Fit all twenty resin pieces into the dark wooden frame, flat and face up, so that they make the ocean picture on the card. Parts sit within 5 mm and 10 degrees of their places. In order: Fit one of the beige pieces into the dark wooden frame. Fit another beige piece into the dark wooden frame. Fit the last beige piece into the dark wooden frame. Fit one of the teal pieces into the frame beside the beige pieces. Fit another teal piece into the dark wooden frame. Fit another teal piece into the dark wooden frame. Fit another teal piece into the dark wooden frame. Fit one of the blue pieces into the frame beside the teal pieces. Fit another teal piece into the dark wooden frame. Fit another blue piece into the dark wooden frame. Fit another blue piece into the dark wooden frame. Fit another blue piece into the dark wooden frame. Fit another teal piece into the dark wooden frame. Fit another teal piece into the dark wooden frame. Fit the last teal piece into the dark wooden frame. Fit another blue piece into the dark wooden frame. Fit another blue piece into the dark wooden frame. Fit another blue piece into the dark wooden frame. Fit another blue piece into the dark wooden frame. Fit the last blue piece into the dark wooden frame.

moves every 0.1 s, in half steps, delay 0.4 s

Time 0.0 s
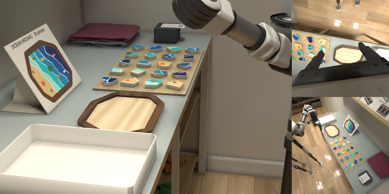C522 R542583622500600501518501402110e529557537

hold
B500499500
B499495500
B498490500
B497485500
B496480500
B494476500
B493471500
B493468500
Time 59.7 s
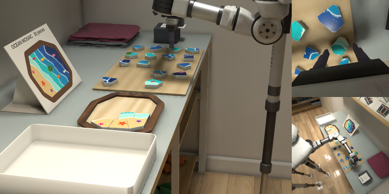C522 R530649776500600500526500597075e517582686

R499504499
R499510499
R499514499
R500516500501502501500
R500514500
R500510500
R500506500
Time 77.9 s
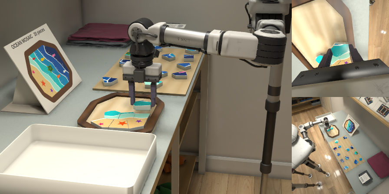C522 R495646600500600500597500475053e582593571

hold
R500502503
R498506504
R498506504
R500504503501500501500
R501506501e501516499
R500512500e501516499
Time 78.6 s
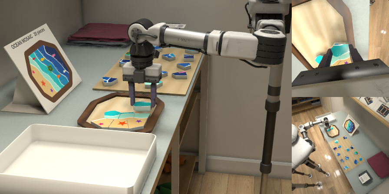C522 R495647600500600499597500475053e582593571

R500516500
R500518500
R500514500
R499512499
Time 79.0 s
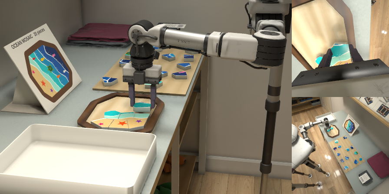C522 R495648600499600500597501475053e582595571

R499506496
R499502496
R499502496
R499502496500500500510
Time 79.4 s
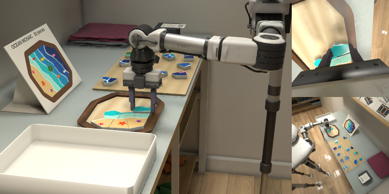C522 R495651600499600500597501475053e582597571

R500502497500500500506
hold
R500502500
hold
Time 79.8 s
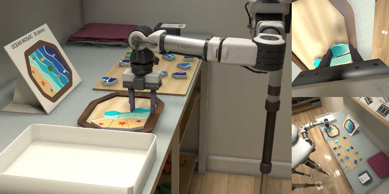C522 R495652600499600500597501475053e582597571

hold
hold
hold
R500490500
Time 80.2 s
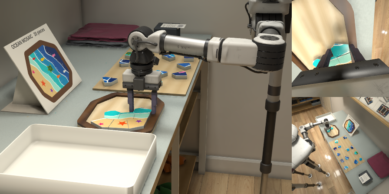C522 R495652599500600500597500475059e582597571

R500478500
R500470500
R500470503
R498474510
R499478523500502500492
R497486551500506500500
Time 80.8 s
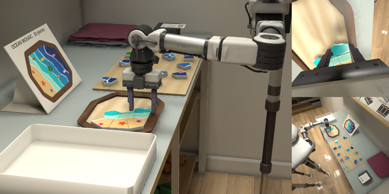C522 R494650599499600500597501475059e582596571

R497494581500508500500
R497498607500510500500
R496500622500510500500
R494500629500512500500
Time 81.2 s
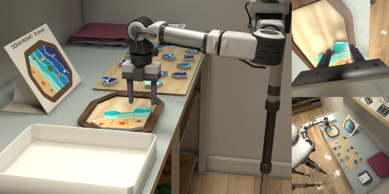C522 R494645601499600500597501475059e581593572

R494500629500512500500
R494500629501512499500
R495500630501512499500e418504543
R495500630500512500500
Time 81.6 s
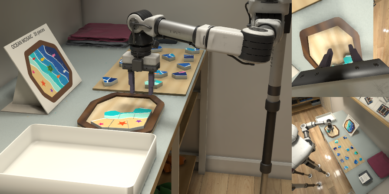C522 R494644622499600500595501469051e572592574

R495500630500512500500
R494500629501512501500
R494500629501510501500
R494500629500510500500
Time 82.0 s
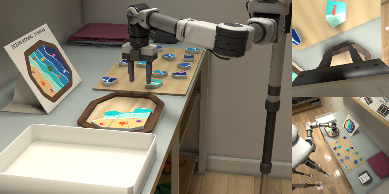C522 R493644645500600500592500462051e555591582

R495500630500512500500
R495500630503512500500
R494500629503512500500
R494500629500512500500
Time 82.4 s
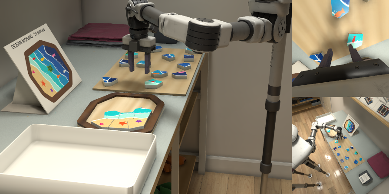C522 R492644675499600500588500453051e538589596

R495500630500512500500
R495498630501512501500
R497500629501512501500e467508620
R497500629501512501500
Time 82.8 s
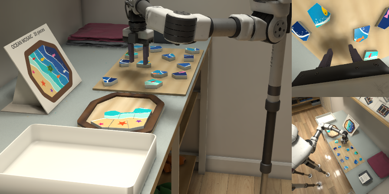C522 R491644702500600500584500446051e523588617

R494500629503512500500
R494498629501512501500
R494500629501512501500
R494500631501512501500
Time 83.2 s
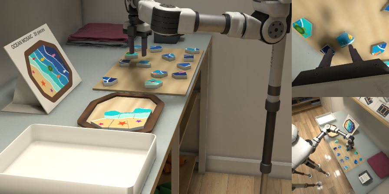C522 R491644729500600500579500439051e514588641

R493504627500512500500
R495508614500510500500
R496514597501508501500
R496516565501506501500
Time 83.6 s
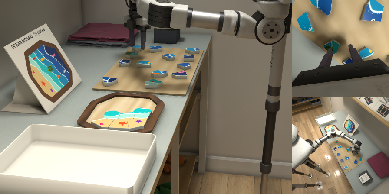C522 R490644756500600500574500432051e513589668

R497518535501504501500
R495516512
R497512503
hold
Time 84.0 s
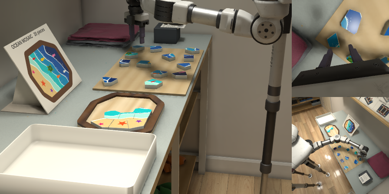C522 R489645778501600499569499428051e519591695

hold
hold
hold
hold
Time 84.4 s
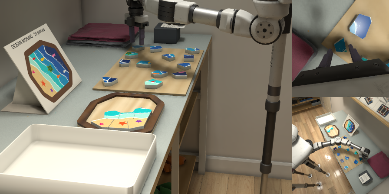C522 R489649785500600500567500426051e522593700

R500506500
R501512501
R501516501
R501516501
R500514500
R500512500
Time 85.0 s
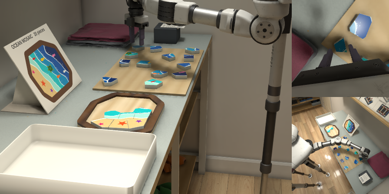C522 R489649785500600500567500426051e522593700

R500508500
hold
R500502500
R500502500500500500479
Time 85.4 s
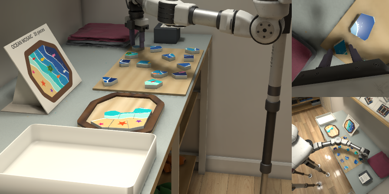C522 R489652785500600500567500426051e521594700

hold
hold
hold
hold
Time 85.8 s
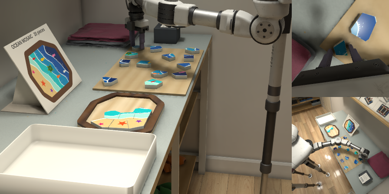C522 R489653785500600500567500426051e521595700

hold
hold
R500500500500500500493
R500500500500500500504
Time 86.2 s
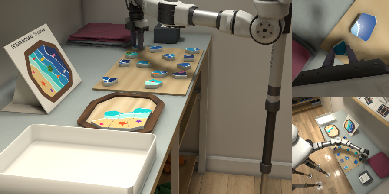C522 R489653785500600500567500426036e521595700

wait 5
R500488500
R500476500
R500466500
R500466500
R500470492
R501476477500498500500
R503484446500494500500
